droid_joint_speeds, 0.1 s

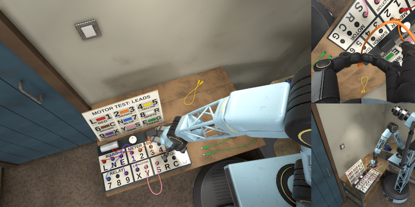R joints -61 25 -2 131 4 15 5, 323 442 213, 7 12 -99, 63 76 14, 0, tips 0 -15 158, 30 100 175, 0 4 161, -30 95 177. Torso joints 522. Camera 108 483 1172, 42 0 -91, -14 -99 -6

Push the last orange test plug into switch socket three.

[0.58, 0.07, 0.53, -0.02, 0.53, -0.11, -0.65, 1.00, 0.000, 0.000, 0.000, 0.000, 0.000, 0.000, 0.000, 0.000, 0.000, 0.000, 0.000, 0.000, 0.001]
